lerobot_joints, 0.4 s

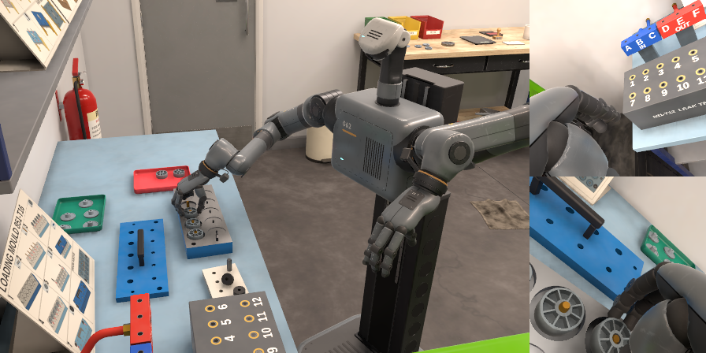R joints -5 61 -15 126 21 -75 63, 501 -363 57, 1 -5 -100, 93 -38 3, 36, tips 16 20 123, 26 73 125, 6 73 125, -14 43 56. L joints 62 142 -51 138 112 -49 28, 424 404 330, -1 0 -100, -100 -7 1, 96, tips 17 13 122, 29 -106 123, 6 -107 125, -18 -107 121. Torso joints 642. Base. Camera 1100 965 928, -49 -74 -46, -83 55 1
{"right_j1.pos": -4.8, "right_j2.pos": 61.5, "right_j3.pos": -15.1, "right_j4.pos": 126.2, "right_j5.pos": 20.9, "right_j6.pos": -74.6, "right_j7.pos": 62.6, "right_grip.pos": 38, "right_thumb_x.pos": 16.2, "right_thumb_y.pos": 19.8, "right_thumb_z.pos": 123.4, "right_index_x.pos": 25.9, "right_index_y.pos": 72.9, "right_index_z.pos": 124.6, "right_middle_x.pos": 5.6, "right_middle_y.pos": 72.5, "right_middle_z.pos": 124.6, "right_ring_x.pos": -13.6, "right_ring_y.pos": 43.1, "right_ring_z.pos": 56.0, "left_j1.pos": 61.5, "left_j2.pos": 142.1, "left_j3.pos": -51.0, "left_j4.pos": 138.0, "left_j5.pos": 111.6, "left_j6.pos": -49.2, "left_j7.pos": 28.0, "left_grip.pos": 100, "left_thumb_x.pos": 16.9, "left_thumb_y.pos": 12.7, "left_thumb_z.pos": 122.0, "left_index_x.pos": 29.1, "left_index_y.pos": -106.0, "left_index_z.pos": 123.5, "left_middle_x.pos": 5.6, "left_middle_y.pos": -106.9, "left_middle_z.pos": 124.6, "left_ring_x.pos": -18.0, "left_ring_y.pos": -107.0, "left_ring_z.pos": 121.0, "t1.pos": 642.3, "forward.pos": 0.0, "left.pos": 0.0, "turn_left.pos": 0.0}

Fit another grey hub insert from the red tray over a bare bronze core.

{"right_j1.pos": -4.8, "right_j2.pos": 61.5, "right_j3.pos": -15.0, "right_j4.pos": 126.3, "right_j5.pos": 20.8, "right_j6.pos": -74.6, "right_j7.pos": 62.6, "right_grip.pos": 41, "right_thumb_x.pos": 16.2, "right_thumb_y.pos": 18.8, "right_thumb_z.pos": 123.5, "right_index_x.pos": 25.9, "right_index_y.pos": 75.1, "right_index_z.pos": 124.8, "right_middle_x.pos": 5.6, "right_middle_y.pos": 74.8, "right_middle_z.pos": 124.8, "right_ring_x.pos": -13.4, "right_ring_y.pos": 43.2, "right_ring_z.pos": 56.0, "left_j1.pos": 61.5, "left_j2.pos": 142.1, "left_j3.pos": -51.0, "left_j4.pos": 138.0, "left_j5.pos": 111.7, "left_j6.pos": -49.2, "left_j7.pos": 28.0, "left_grip.pos": 100, "left_thumb_x.pos": 16.9, "left_thumb_y.pos": 12.7, "left_thumb_z.pos": 122.0, "left_index_x.pos": 29.1, "left_index_y.pos": -106.0, "left_index_z.pos": 123.5, "left_middle_x.pos": 5.6, "left_middle_y.pos": -106.9, "left_middle_z.pos": 124.6, "left_ring_x.pos": -18.0, "left_ring_y.pos": -107.0, "left_ring_z.pos": 121.0, "t1.pos": 642.3, "forward.pos": -0.1, "left.pos": 0.0, "turn_left.pos": 0.0}
